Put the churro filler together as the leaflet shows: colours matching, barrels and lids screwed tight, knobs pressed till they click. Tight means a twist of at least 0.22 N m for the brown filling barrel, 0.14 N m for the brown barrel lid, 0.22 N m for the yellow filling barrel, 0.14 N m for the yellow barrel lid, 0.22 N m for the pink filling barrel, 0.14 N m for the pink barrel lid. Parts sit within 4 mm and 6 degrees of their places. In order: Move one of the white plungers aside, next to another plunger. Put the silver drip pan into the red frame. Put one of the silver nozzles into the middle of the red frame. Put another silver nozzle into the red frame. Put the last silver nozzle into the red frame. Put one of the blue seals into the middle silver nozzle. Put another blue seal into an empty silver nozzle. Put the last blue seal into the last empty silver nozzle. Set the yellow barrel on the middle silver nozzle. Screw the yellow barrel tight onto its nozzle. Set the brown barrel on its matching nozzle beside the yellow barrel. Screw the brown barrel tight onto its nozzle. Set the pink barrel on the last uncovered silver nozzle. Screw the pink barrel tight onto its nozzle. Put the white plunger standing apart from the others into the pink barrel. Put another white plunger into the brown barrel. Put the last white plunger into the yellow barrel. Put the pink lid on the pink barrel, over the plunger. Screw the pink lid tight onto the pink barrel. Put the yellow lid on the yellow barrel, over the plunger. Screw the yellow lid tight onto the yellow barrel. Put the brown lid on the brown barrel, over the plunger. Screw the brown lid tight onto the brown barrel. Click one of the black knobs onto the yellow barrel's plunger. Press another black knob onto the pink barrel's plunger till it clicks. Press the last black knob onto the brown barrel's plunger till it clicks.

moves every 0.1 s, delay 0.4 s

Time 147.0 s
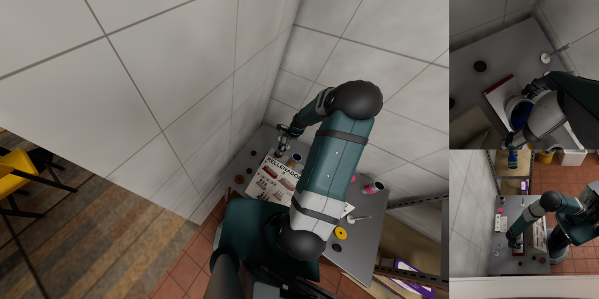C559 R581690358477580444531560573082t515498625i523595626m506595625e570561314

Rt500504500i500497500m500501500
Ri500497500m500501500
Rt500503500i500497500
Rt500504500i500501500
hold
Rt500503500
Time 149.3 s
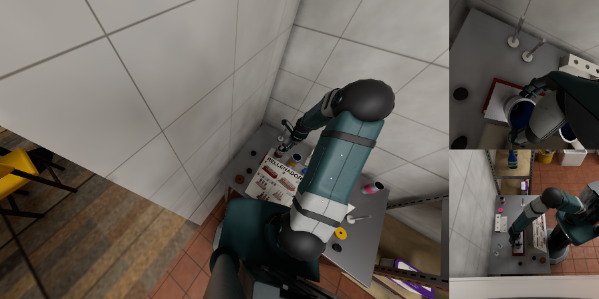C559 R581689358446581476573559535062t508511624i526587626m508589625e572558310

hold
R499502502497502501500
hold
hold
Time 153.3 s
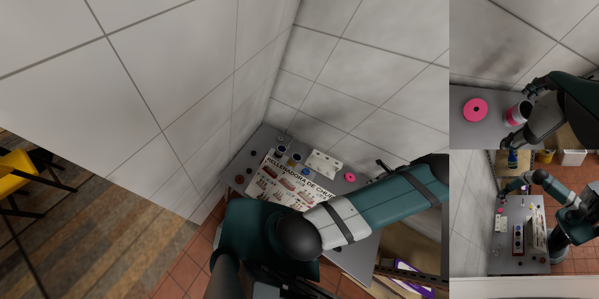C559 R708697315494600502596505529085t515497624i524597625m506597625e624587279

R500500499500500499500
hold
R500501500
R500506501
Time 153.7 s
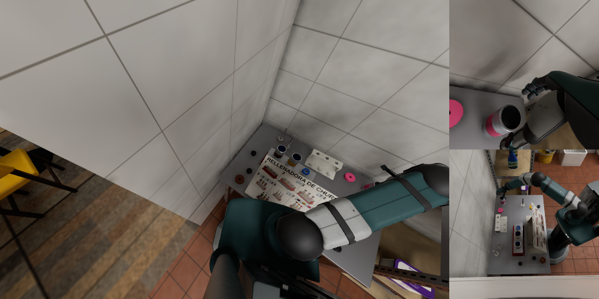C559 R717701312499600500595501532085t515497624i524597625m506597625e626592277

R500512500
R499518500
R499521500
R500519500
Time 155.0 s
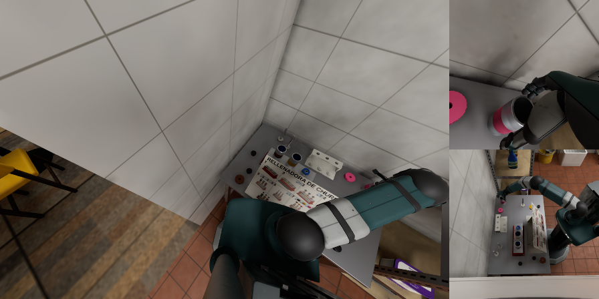C559 R717711312500600500595500532085t515497624i524597625m506597625e628601278

Rt500505500i500494500m500495500
Rt500505500i500494500m500495500
Rt500504500i500494500m500495500
Rt500504500i500494500m500495500
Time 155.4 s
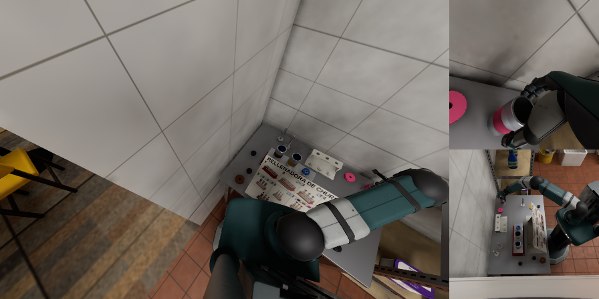C559 R717711312500600500595500532073t515503624i523589625m506592625e628601278

Rt500504500i500495500m500495500
Rt500504500i500499500m501495500
Rt500504500i500501500m501495500
Rt500504500m500495500
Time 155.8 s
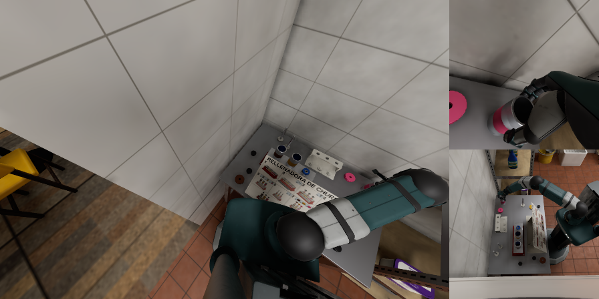C559 R717711312500600500595500532059t515509624i523580625m506585625e628601278

Rt500504500m500495500
Rt500504500m499500500
Rt500499500m500501500
Rt501508499i500496500m500495499
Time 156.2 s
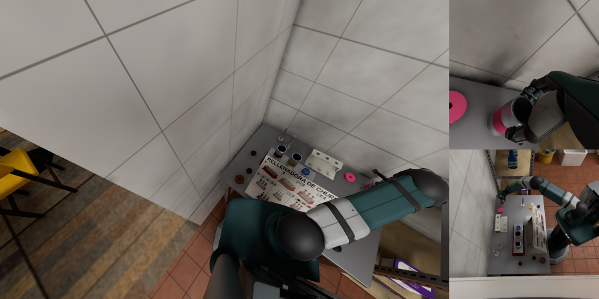C559 R717711312500600500595500532051t515513624i524580625m507579625e628601278

Rt501516497i500491499m500490497
Rt502523496i499488499m500487497
R500495500t501522496
R499486500t501523495i499488499m500486497
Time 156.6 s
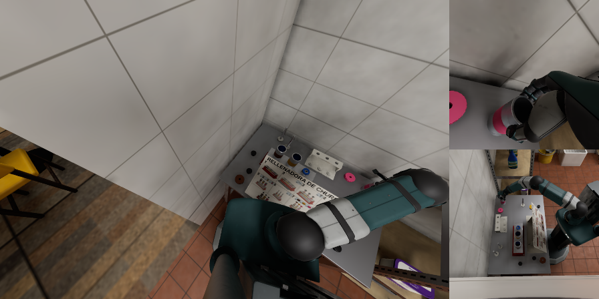C559 R717712312500600500595500532047t515516624i524579625m506578625e628601278

R495474501
R486466503500499500500
R475463505500498500500t502524495
R464465507500497500500
R458467508500496500500
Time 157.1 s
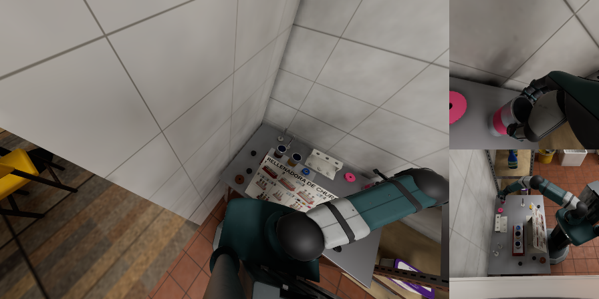C559 R717710311500600500595500532045t515517624i524577625m506577625e628599278

R454470509500496501500
R453473509500495501500
R451477510500495501500
R449480510500494501500
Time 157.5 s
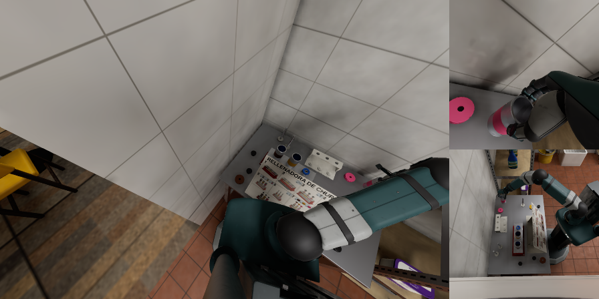C559 R707696313501600500594499534045t515517624i524577626m507577626e622582278

R448483511500494501500
R448486511500494501500
R447488511500493501500
R446489511499492501500
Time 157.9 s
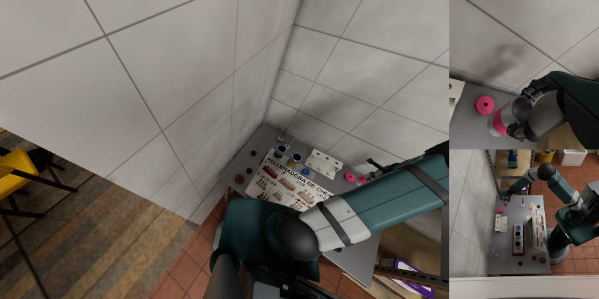C559 R686684317501600500591499541045t515517624i524577626m507577626e608561279

R446489512500492501500
R446489512500492501500
R447491512500491501500
R447493511500491501500
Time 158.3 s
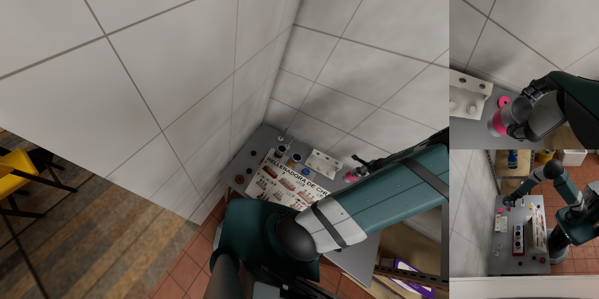C559 R665678321501600500587499549045t515517624i525577626m506576626e597551280

R448495511500490501500
R449498511500490501500
R452502511500490500500
R459505510500491501500
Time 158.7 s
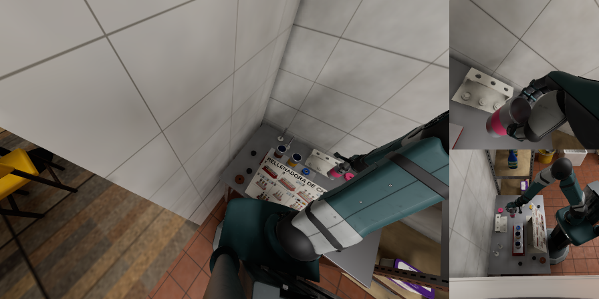C559 R643674325501600500580500560045t515517624i525577626m506576625e586544280

R469507508500493501500
R480506506
R490503503
hold
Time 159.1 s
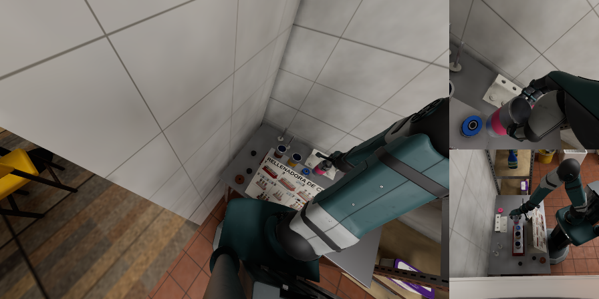C559 R623674329501600500571500570045t515517624i525577626m506576625e579541282

hold
hold
hold
R502502501500502501500
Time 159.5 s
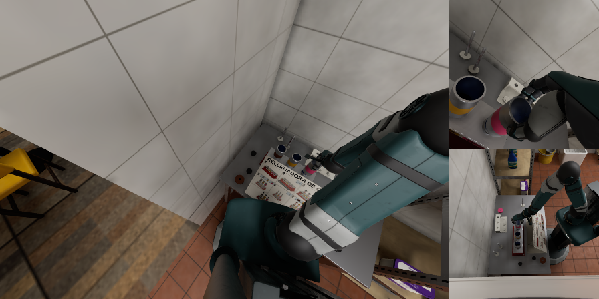C559 R617676330500600500568500573045t515517624i525577626m506576625e578541283

R504505502500503503500
R505508504499503504500
R504509504498502504500
R504510504497500503500t503524495i497488498m500488497
R504509503497500502500
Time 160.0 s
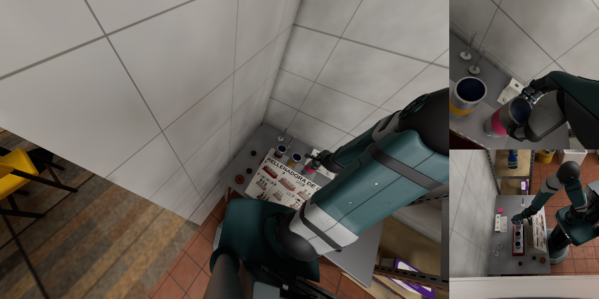C559 R617676331499600500569500573045t515517624i525577626m506576625e578542284

R503507502
R501504501499500501500
R499502500
R498501499
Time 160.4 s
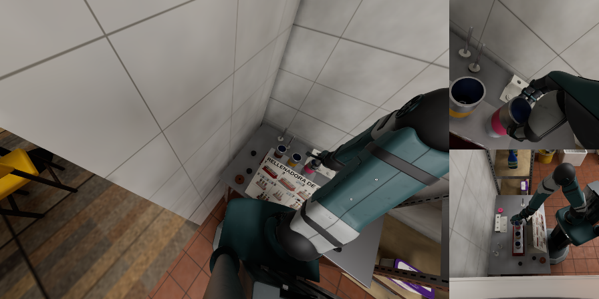C559 R619681332494600497570507571045t516517624i524577626m506576625e582545287

R498500497501500499500
R497500497
R497500497503500497500
R496501496504500496500
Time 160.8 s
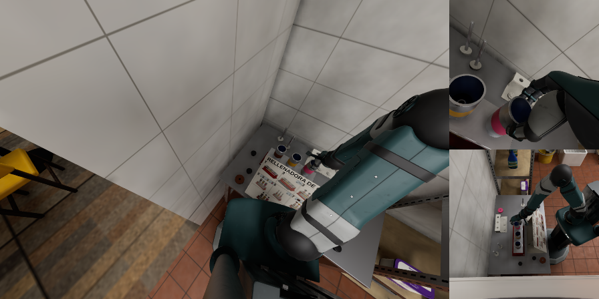C559 R619683333492600495570509571045t516517624i524577626m506576625e583546288

R497502496504500496500
R497502497504500497500
R498502499503500498500t500524494m500489497
R499502500501500499500
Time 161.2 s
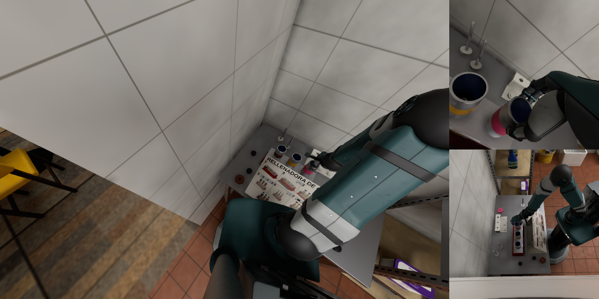C559 R618683332495600498570504571045t516517624i524577626m506576625e583546288

hold
hold
R498502499t500512498i499494499m500495499
R497501499t500500501i500499500m500499500
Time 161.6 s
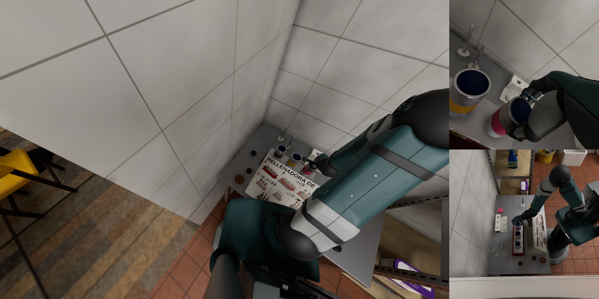C559 R617684331499600503571498571045t516517624i523577626m506575625e584547289

R498500500497499503500t500498500i500502500m500502500
R499498501493499506500t500496500i500503500m500503500
R500494502489498509500t500490500i500509500m501510500
R501489503485495510500t500479500i500523499m501523499
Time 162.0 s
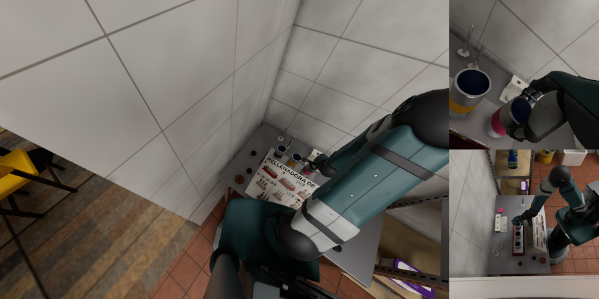C559 R617684331500600503571498571046t515516624i524578626m505577626e584547289

R501486505482489510500i500518500m501522499
R500485506479481509500i500510499m500512499
R497486506477469508500m500502500
R495487505477459508500
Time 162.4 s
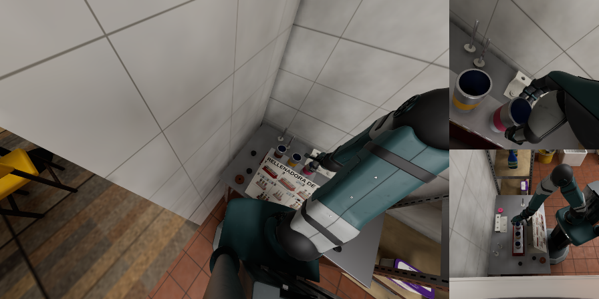C559 R617682331489599489567516572070t515505625i524590626m506589626e581545287

R494489504480451507500
R494490501484446506500
R494492497490444504500
R495493494495445502500
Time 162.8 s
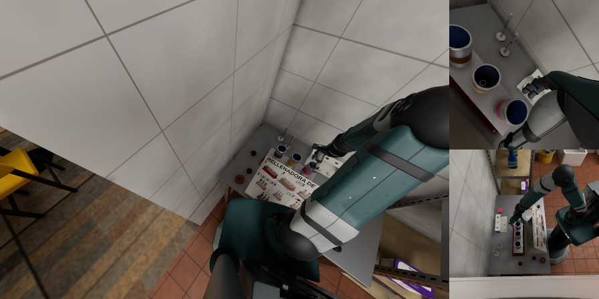C559 R616676331490588454531546583092t515494624i524600625m506600625e580545289

R496496492497446501500
R498497491499446501500
R500500491499447500500
R502500491500448500500
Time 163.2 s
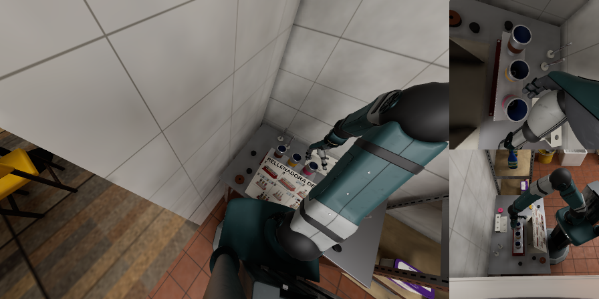C559 R615672330527580447465560572092t515494624i524600625m506600625e579546292

R504502492500449500500
R505503493500450500500
R506504494500451500500
R508505495500453500500
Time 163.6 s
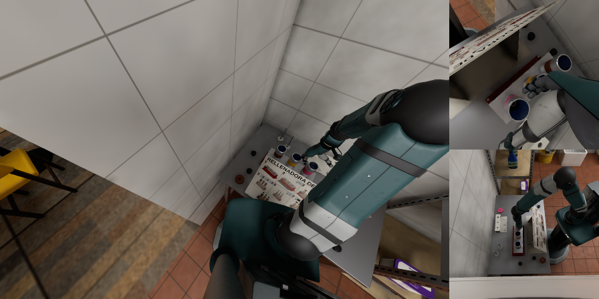C559 R615671328555580475428560534092t515494624i524600625m506600625e576544290

R508505498500458500500
R508504500500465500500
R509504504500480500500
R509504507500495500500
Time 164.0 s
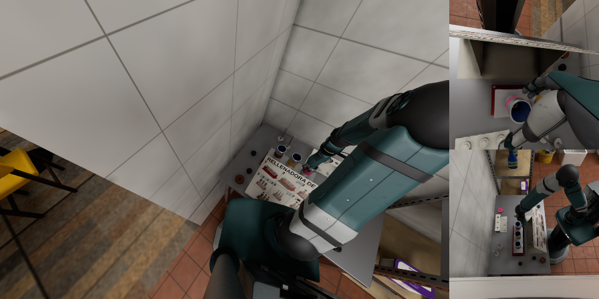C559 R618673327556580521425560472092t515494624i524600625m506600625e576542287

R504503504500514500500
R499501501500530500500m500499500
R495501500500544500500
R493501501500553500500m499496500
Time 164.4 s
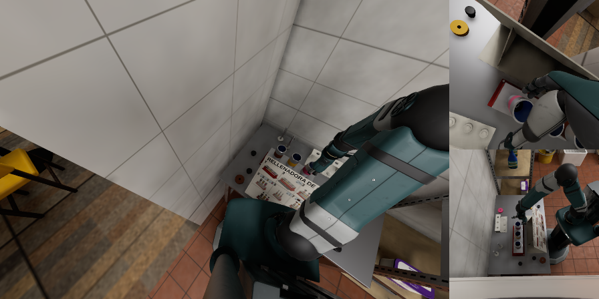C559 R621675329547580537438560450092t515494624i524600625m506601625e579544287

R493500502500557499500
R494500503501558499500m498496501
R496500504501559499500m498495501
R498500505501559499500
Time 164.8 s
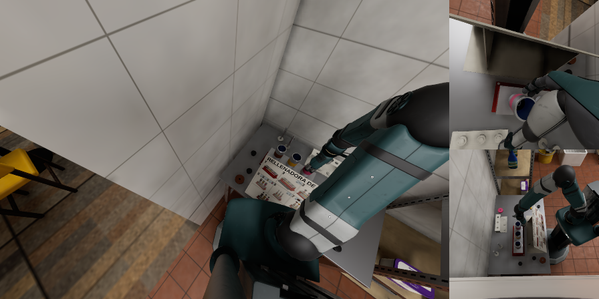C559 R621675328558580513422560482093t515494624i524600625m508602625e579544289

R499500505500559500500m498493501
R501500504500559500500m497492501
R502501503500559500500
R502501501501559499500m498491501
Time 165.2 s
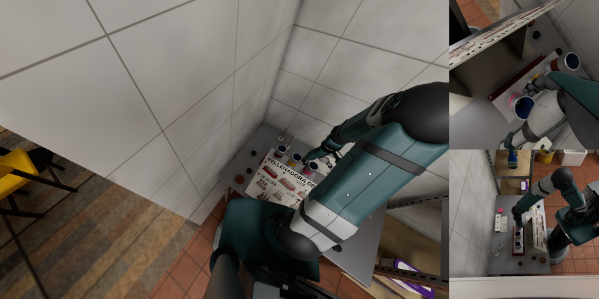C559 R617675327546580461439560551093t515494624i524600625m508603625e580546292

R502501499500559500500m498490501
R501500498500559500500i500499501m499489501
R501501497500559500500i500498501
R500501496500559500500i500497501m499488501
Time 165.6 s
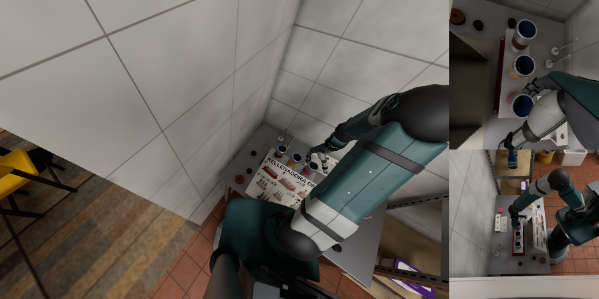C559 R616675328509580440488560579094t515494624i524601625m506603625e582548292

R499500495500558501500i500496501
R497500496499558501500i499495501m500489501
R496501496499558501500
R495501496499559501500i499494501m501490501
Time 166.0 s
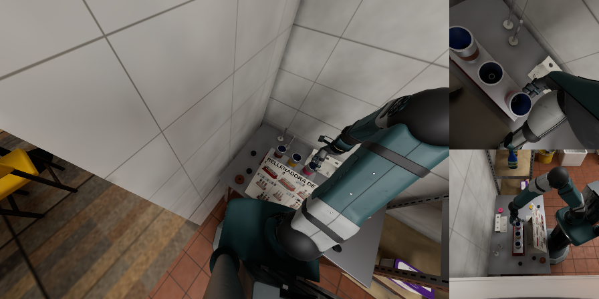C559 R615675329458580458556559557094t515494624i524602625m505602625e584548290

R494500497499559501500i499494501
R493500498500558501500i499493501
R492500500500558500500m501493500
R492500502500558501500i498492502
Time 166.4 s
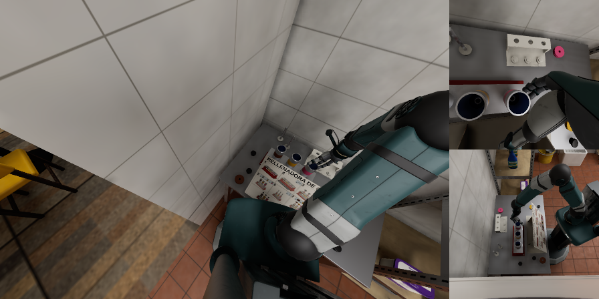C559 R614675330440580502580560498092t515494624i524602625m505599626e583546287

R493500505499558501500m501496499
R494500507500558501500i498491502
R495500508500558500500m501500500
R497500509500557500500i499490502m501502500
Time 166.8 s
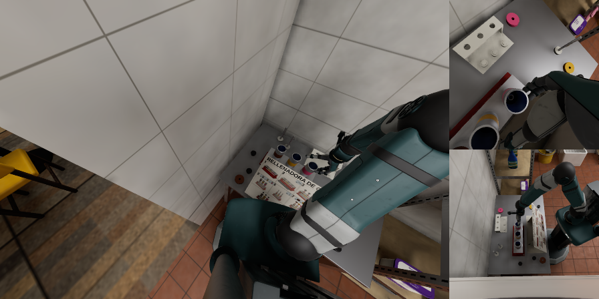C559 R613675331456580541559560446091t515494624i524602624m506596626e581544286

R499501510500549500500i499490502m500505500
R501500509500538500500i499490502m500505500
R501499506500522500500m500504500
hold
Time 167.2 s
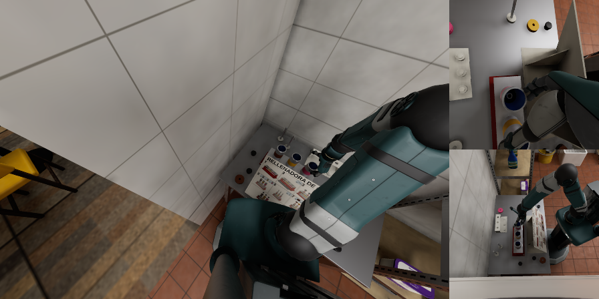C559 R613676334506580560492560420089t515494624i523601625m507594626e577543288

R501500502501502499500i500490502
Rm500501500
hold
R501499502i501491502
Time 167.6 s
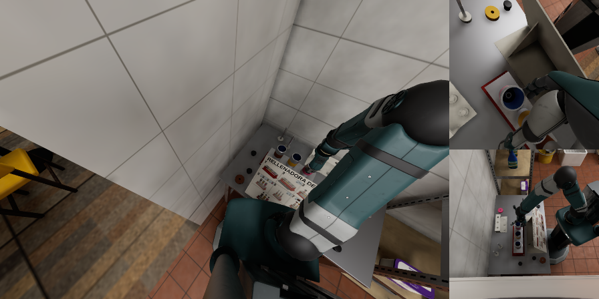C559 R614676335526580554465559428091t515494624i523600625m507599626e577544289

R499496497
R497493492500498500500
R498490490500486500500
R501490492500471500500
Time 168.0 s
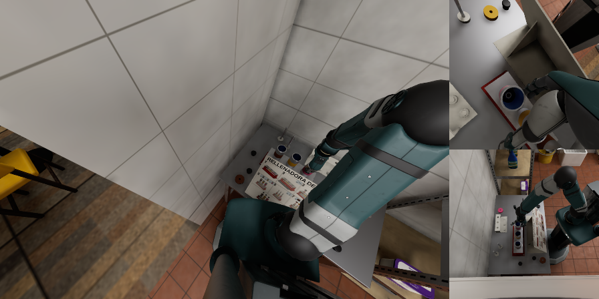C559 R614676335526580554465560428092t515494624i523600625m507600626e577544289

R504492495500457500500i500505499
R506495498500448500500i500508499
R506497498500443500500i500507499
R506499497500443500500i500504499
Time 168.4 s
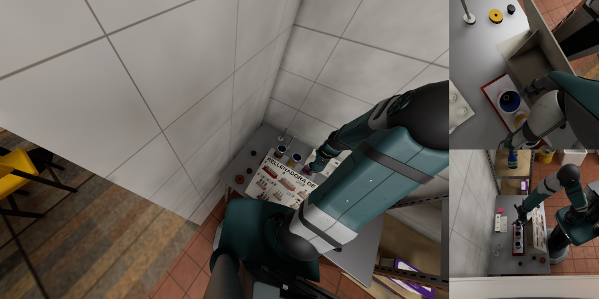C559 R613672332515580558480560423087t515494624i524591627m507600626e575541285

R506500498500443500500
R506500500500442500500
R506500501500442500500
R505500502501443500500
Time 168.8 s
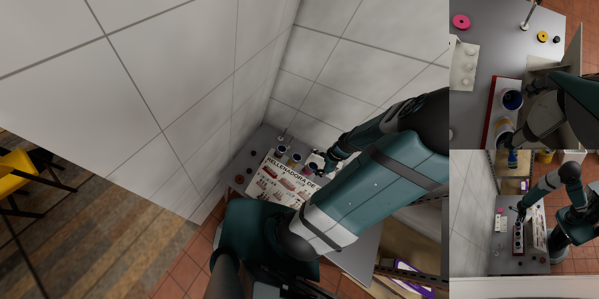C559 R613671331475580555532560427091t515494624i524599626m507600626e577541283

R503500504501443500500
R501500504500443500500
R500500504500442500500
R499500504500443500500
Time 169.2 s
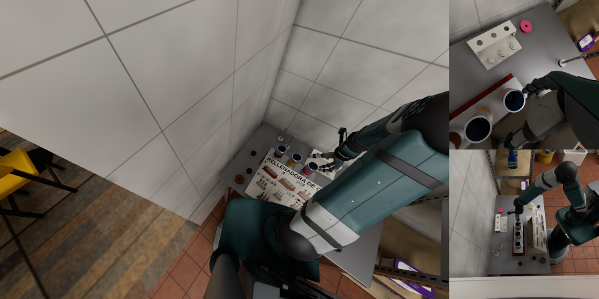C559 R614671330441580513578560482092t515494624i524600626m507600626e582544285

R498500503500443500500
R497500502500443500500
R497500501500443500500
R496500500500443500500
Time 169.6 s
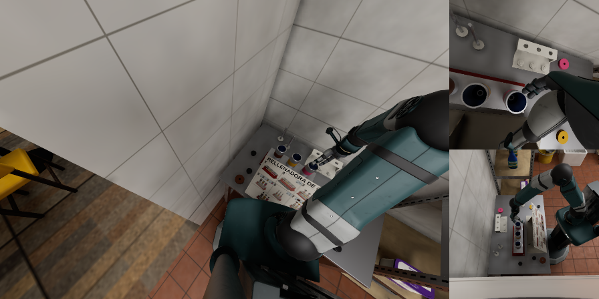C559 R615671329447580471570560538092t515494624i524600626m507600626e583546287

R496500499500442500500
R497500497500443500500
R498499496500443500500
R498499494500443500500
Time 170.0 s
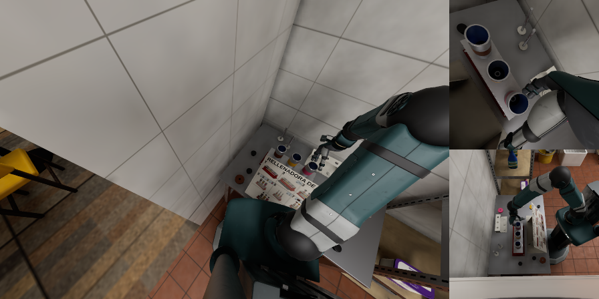C559 R615671329491580440512560579092t515494624i524600626m507600626e582547291

R499500494500442500500
R501500494500442500500
R504500494500443500500
R505500494500443500500
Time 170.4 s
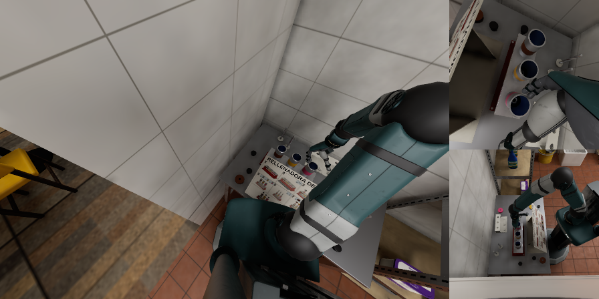C559 R616671328537580453450560563092t515494624i524600626m507600626e578545290

R504502495500443500500
R503504495499444500500
R504506497500452500500
R507508499500462500500
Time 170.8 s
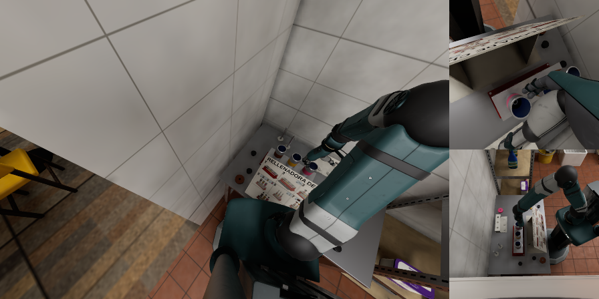C559 R618671327560580496421560506092t515494624i524600626m507600626e576543287

R509509503500479500500
R510508507500495500500
R505505505500514500500
R499502501500530500500
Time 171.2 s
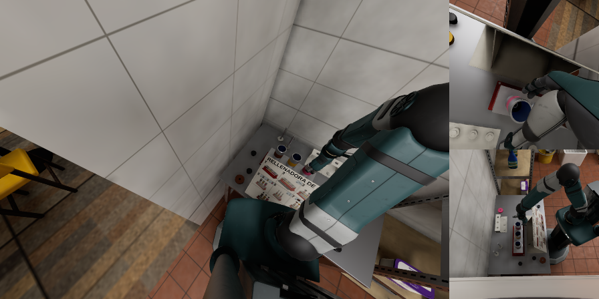C559 R619673327549580535435560454092t515494624i524600626m507600626e577542286

R494501499500544500500m499497500
R493500500500553500500
R493500502500558499500m498496500
R494500503501559499500
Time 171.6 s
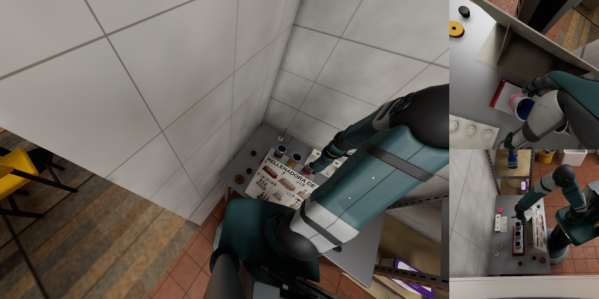C559 R622675329551580531432560458093t515494624i524600626m508602625e579544288

R495500504501559499500m497494501
R497500505500559500500
R498500505500558500500m497493501
R500500505501558499500m498492502
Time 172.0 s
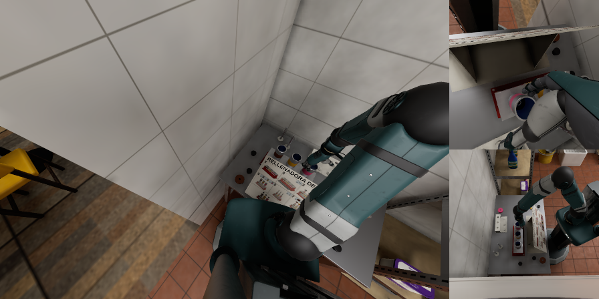C559 R619676327559580488421560515093t515494624i524600626m508603624e579545290

R501500504501559499500m498491502
R501501502500559500500m498490502
R502501501500559500500m499489501
R502501500500559500500m499488501
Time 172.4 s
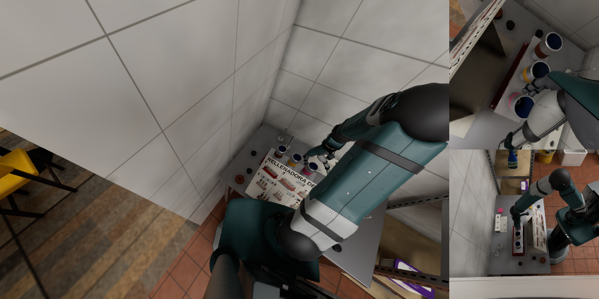C559 R616676327532580449457560567093t515494624i524600626m506604624e581547292

R501500498500559500500i500499500m499488501
R500500497500559500500m499488501
R499501497500559501500m500488500
R498500497499559501500m500487501
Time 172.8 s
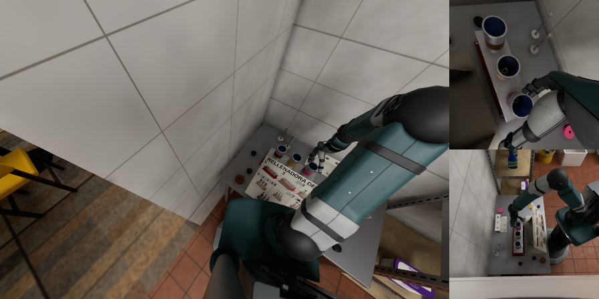C559 R615676329479580444529560575093t515494624i524601625m506603625e584549292

R497500497499559501500i499497501
R496500496499559501500m500487501
R496500497500559501500i499496501m500487500
R495500498500558501500i499495501m500487500
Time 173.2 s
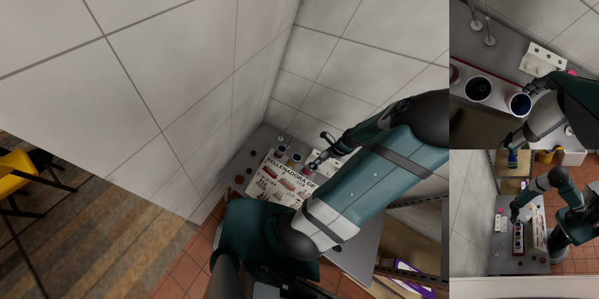C559 R614676330444580478575560530093t515494624i524602625m506602625e584548289

R494501500499558501500i499494501
R494501501499558501500
R495500503500559500500i499493501m501490500
R494500504500559500500
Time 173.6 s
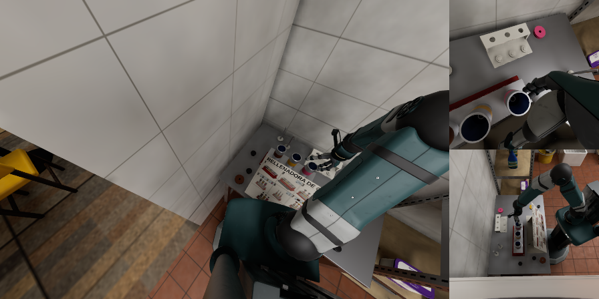C559 R614676331444580521575560473092t515494624i524602625m506599625e583546287

R495501506500558500500i498494502m501492501
R497501507500557500500i498494502m500493501
R499500508500549500500i498493502m500496501
R499500506500539500500m500497500
